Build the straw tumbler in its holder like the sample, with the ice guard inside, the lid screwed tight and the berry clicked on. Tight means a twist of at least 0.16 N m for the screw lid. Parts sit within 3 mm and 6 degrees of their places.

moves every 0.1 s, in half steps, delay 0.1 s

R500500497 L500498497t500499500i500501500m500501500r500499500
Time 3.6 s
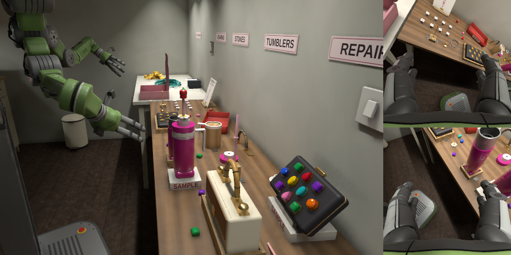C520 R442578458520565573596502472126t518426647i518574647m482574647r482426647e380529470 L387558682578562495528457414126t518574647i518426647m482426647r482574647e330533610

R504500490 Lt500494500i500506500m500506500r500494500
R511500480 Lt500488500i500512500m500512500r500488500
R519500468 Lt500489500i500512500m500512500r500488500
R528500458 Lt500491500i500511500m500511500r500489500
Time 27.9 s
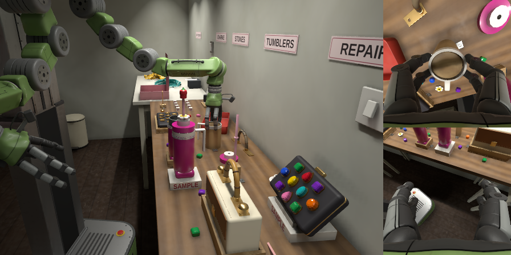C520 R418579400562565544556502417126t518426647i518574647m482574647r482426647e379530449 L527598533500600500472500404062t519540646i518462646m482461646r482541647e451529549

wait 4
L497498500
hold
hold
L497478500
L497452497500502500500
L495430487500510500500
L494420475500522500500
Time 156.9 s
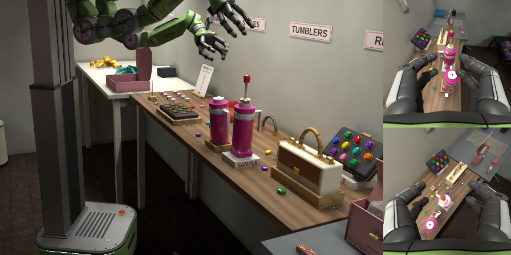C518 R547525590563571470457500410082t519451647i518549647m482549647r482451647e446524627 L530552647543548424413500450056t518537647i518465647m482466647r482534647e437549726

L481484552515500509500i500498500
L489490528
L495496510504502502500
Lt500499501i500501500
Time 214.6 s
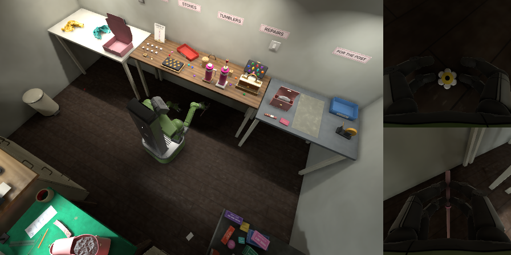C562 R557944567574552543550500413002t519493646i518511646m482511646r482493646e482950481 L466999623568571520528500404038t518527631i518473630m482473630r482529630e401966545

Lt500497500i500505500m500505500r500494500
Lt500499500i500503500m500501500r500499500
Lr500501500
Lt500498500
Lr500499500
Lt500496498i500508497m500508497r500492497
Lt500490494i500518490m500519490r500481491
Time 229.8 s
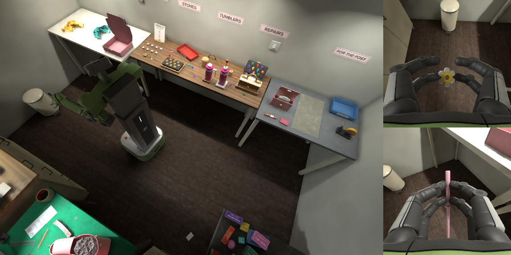C562 R240835608453552571583499556002t519493646i518511646m482510646r482492646e331842538 L176839497437571532546500589023t518520631i518481631m482477631r482523632e277834454

R502466498e500466500 L502466500e500466500
R502466498e500466500 L502466500e498466500
R502466500e500466500 L502464500e498466500
R502466500e498466500 L502464498e498466500
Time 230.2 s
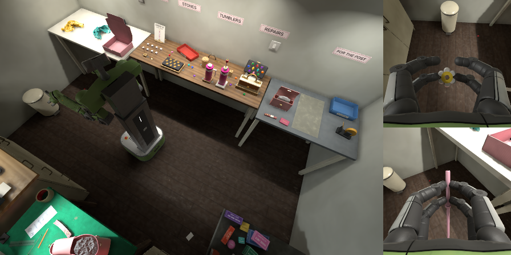C562 R240827608453552571583500556002t519493646i518511646m482510646r482492646e331834538 L176832497437571532546500589023t518520631i518481631m482477631r482523632e277826454

R502466500e498466500 L502466498e498466500
R502464498e498466500 L502466500e498466500
R502462498e498466502 L502464500e498466502
R502464500e498468500 L502464500e498466500
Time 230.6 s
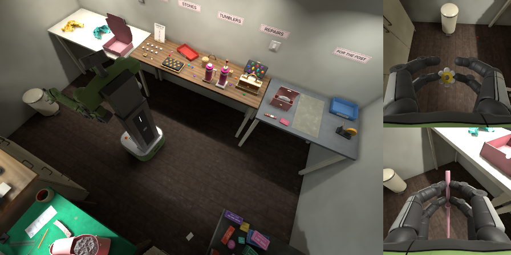C562 R240819608453552571583500556002t519493646i518511646m482510646r482492646e331825538 L176824497437571532546500589023t518520631i518481631m482477631r482523632e277818454

R502468500e500468500 L502466498e498468500
R502466500e498468500 L502466498e498468500
R502466498e498468500 L502464500e498468502
R502466500e498468500 L502466500e498468502
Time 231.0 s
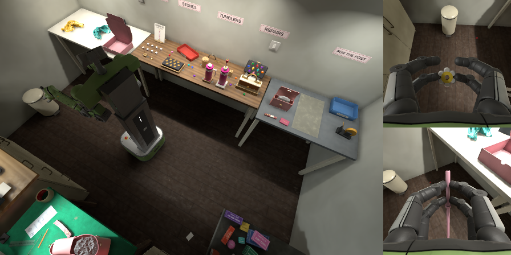C562 R240813608453552571583500556002t519493646i518511646m482510646r482492646e331820538 L176818497437571532546500589023t518520631i518481631m482477631r482523632e277812454

R502468500e500468500 L502468500e498468500
R502466500e500468500 L502468498e500468500
R502466498e498468500 L502466498e500466500
R502466498e498468500 L502466500e498468500
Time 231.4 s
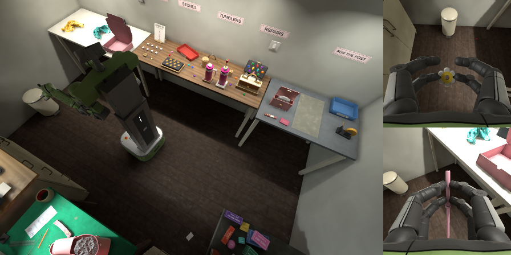C562 R240805608453552571583500556002t519493646i518511646m482510646r482492646e331811538 L175810497437571532546500589023t518520631i518481631m482477631r482523632e277804454

R502466500e498468500 L502466500e498468502
R502466500e498468500 L502466500e498468502
R502466500e498468500 L502466500e498468500
R502470498e500470500 L502470498e500470500
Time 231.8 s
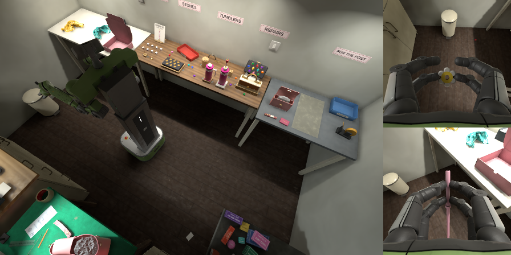C562 R240799608453552571583500556002t519493646i518511646m482510646r482492646e331806538 L175804497437571532546500589023t518520631i518481631m482477631r482523632e277799454

R502470498e500470500 L502468498e500470500
R502468500e500470500 L502466498e498468500
R504466500e498468502 L502464500e498468502
R504470500e500470500 L502470500e498470500
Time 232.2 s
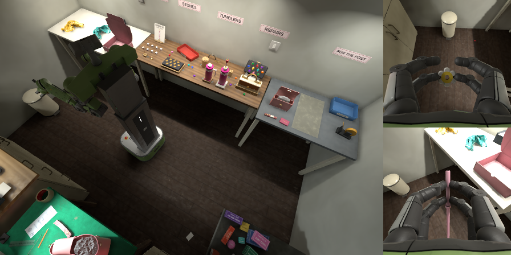C562 R240793608453552571583500556002t519493646i518511646m482510646r482492646e331800538 L175797497437571532546500589023t518520631i518481631m482477631r482523632e277792454

R502470500e500470500 L502470500e498470500
R502468498e498468500 L502468500e498470500
R502466498e498468502 L502466500e498468500
R502466498e498470502 L504466498e500468500
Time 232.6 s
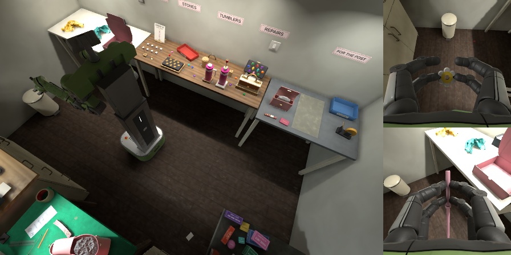C562 R240786608453552571583500556002t519493646i518511646m482510646r482492646e331793538 L175791497437571532546500589023t518520631i518481631m482477631r482523632e277786454

R502466500e498470502 L504466498e500468500
R502468500e498468502 L502468500e498470502
R502468500e498468500 L502468500e498470502
R502468500e500470500 L502468500e498470502
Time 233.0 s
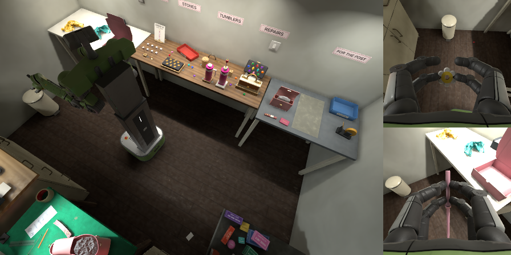C562 R240779608453552571583500556002t519493646i518511646m482510646r482492646e331787538 L175784497437571532546500589023t518520631i518481631m482477631r482523632e277779454

R502468498e498470500 L502468498e498470500
R504470498e498470500 L502468498e498470500
R504470498e500470500 L502470498e498470500
R502470500e498470502 L502470500e500470500
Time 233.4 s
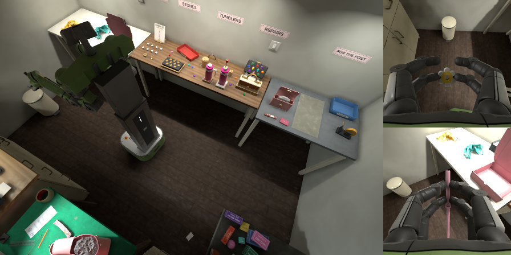C562 R240773608453552571583500556002t519493646i518511646m482510646r482492646e331780538 L175778497437571532546500589023t518520631i518481631m482477631r482523632e277773454

R502470500e498470502 L502470500e500472500
R502472500e500470500 L504470500e500472500
R502470500e498470500 L504468500e500470500
R502468498e498470502 L502468498e498468500
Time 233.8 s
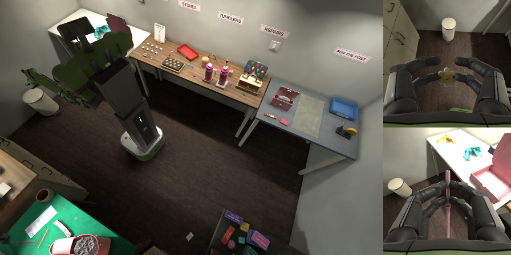C562 R240767608453552571583500556002t519493646i518511646m482510646r482492646e331774538 L175772497437571532546500589023t518520631i518481631m482477631r482523632e277767454

R504466498e498470502 L502468498e498468500
R502468498e498470502 L502468500e498470500
R502470500e498470502 L502468500e498472500
R502470500e498470502 L502470500e498472500
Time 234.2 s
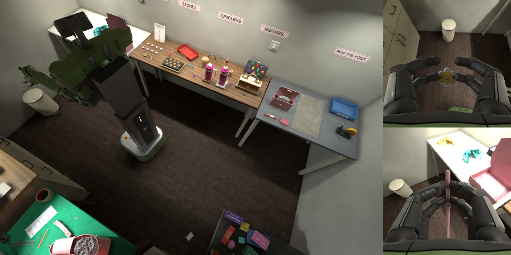C562 R240761608453552571583500556002t519493646i518511646m482510646r482492646e331768538 L175765497437571532546500589023t518520631i518481631m482477631r482523632e277760454

R504470500e500470500 L502470498e498472500
R504470498e500470500 L504470498e500472500
R502470498e498470500 L502468498e498470500
R502468500e498470500 L502468500e498470500
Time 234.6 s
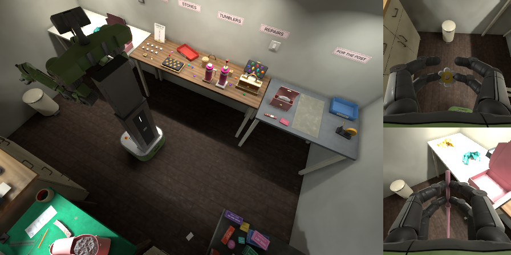C562 R240755608453552571583500556002t519493646i518511646m482510646r482492646e331762538 L175759497437571532546500589023t518520631i518481631m482477631r482523632e277754454

R502468500e498470502 L502468500e498470500
R502470500e500472500 L504470500e500472500
R502474498e500474500 L504474500e500474500
R504480498e502476498 L502480498e500478500
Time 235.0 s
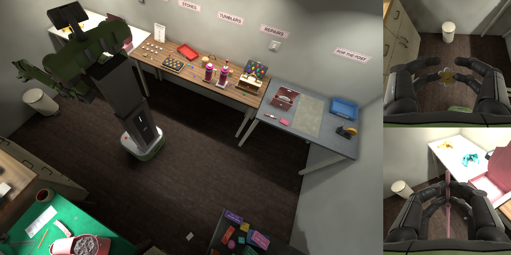C562 R240748608453552571583500556002t519493646i518511646m482510646r482492646e331754538 L175752497437571532546500589023t518520631i518481631m482477631r482523632e278746454

R504488498e502482498 L502488498e502482498
R502494500 L502492498e500492500
Re498498500 Le498498500
hold
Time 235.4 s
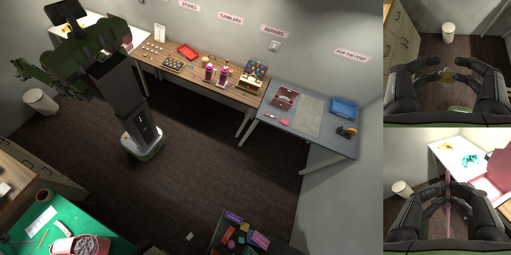C562 R240746608453552571583500555002t519493646i518511646m482510646r482492646e332752538 L175750497437571532546500589023t518520631i518481631m482477631r482523632e278744454

hold
hold
hold
B500499497
B500498491
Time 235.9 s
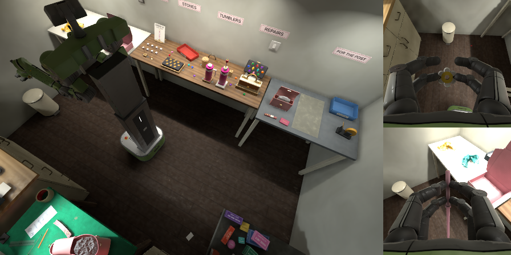C562 R240746608453552571583500555002t519493646i518511646m482510646r482492646e332752538 L175750497437571532546500589023t518520631i518481631m482477631r482523632e278744454

B499496484
B499494478
B499492472
B498491465
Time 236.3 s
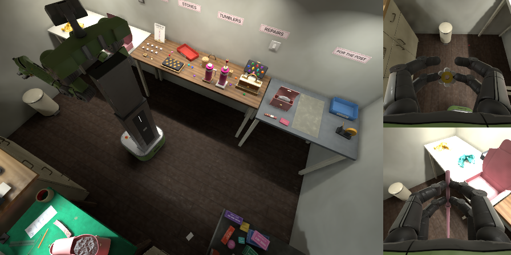C562 R247746613456552573585499552002t519493646i518511646m482510646r482492646e335752540 L177751505439571535549500587023t518520631i518481631m482477631r482523632e278744458

B498489459
B498488453
B498486448
B497485443
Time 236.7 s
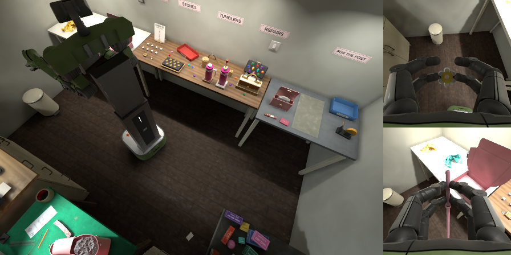C562 R270746630466552578592499540002t519493646i518511646m482510646r482492646e350752545 L187750532444571543561500580023t518520631i518481631m482477631r482523632e281744474

B496484439
B496483434
B496482429
B496480425
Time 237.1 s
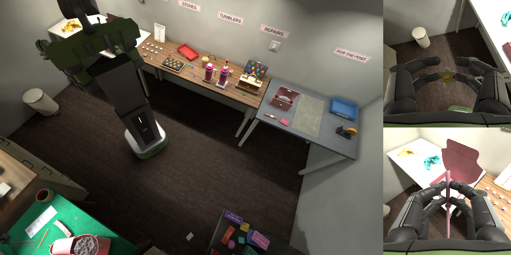C562 R301746644479552583597499525002t519493646i518511646m482510646r482492646e364752548 L203751561452571551572500569023t518520631i518481631m482477631r482523632e285744487

B495480422
B495479419
B495479417
B495478416
